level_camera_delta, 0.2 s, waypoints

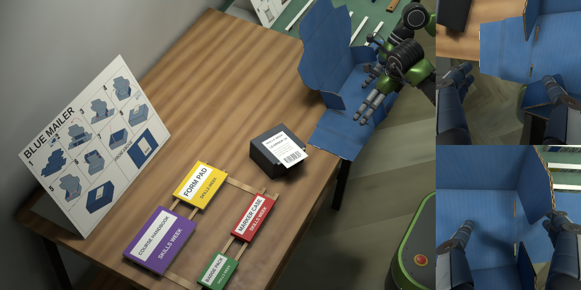R 500 1413 1521, -24 92 30, 44 -17 88, 119, tips 0 -69 146, 12 67 147, -12 67 147. L 436 1361 1281, -42 89 -20, 47 40 79, 119, tips 0 69 145, 12 -67 146, -12 -67 147. Base. Camera 1444, 0 76 65, 100 0 0

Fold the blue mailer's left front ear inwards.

R502513500505501496501t500499499i500501499m500501499 L524508507500499499501t500501500i500500500m500500500 B500500500
